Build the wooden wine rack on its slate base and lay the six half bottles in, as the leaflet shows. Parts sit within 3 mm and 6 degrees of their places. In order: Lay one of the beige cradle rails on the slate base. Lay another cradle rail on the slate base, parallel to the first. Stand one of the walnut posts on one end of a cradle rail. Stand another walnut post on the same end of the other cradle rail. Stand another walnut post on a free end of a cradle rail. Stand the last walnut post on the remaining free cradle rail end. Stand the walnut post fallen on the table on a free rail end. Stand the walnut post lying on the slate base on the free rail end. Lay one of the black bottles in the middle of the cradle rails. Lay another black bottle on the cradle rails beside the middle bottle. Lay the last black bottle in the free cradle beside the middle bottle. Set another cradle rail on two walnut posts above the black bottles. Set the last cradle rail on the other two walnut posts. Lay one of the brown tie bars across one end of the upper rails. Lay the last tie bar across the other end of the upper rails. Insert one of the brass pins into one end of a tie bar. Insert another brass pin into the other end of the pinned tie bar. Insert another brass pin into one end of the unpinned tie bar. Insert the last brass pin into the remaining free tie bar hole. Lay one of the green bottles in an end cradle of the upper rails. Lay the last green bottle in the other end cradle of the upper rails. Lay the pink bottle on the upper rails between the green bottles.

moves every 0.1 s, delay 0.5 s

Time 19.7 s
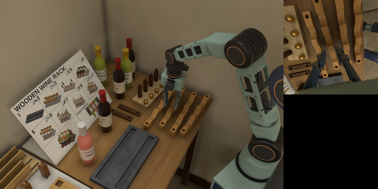C545 R536750480500600501589500454036e576629420

R500513500
hold
hold
R500500500
hold
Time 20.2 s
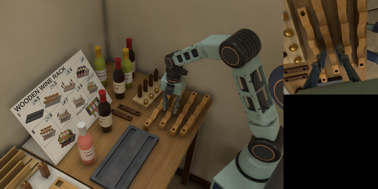C545 R536759479500600499589500455036e572632424

R500500500500500500478
hold
hold
hold
hold
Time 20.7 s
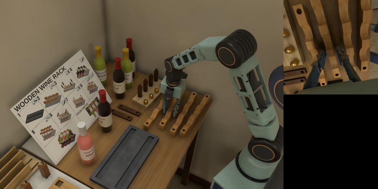C545 R536762480500600500589500455036e571632425

hold
hold
R500495500
R499489499
R497480495
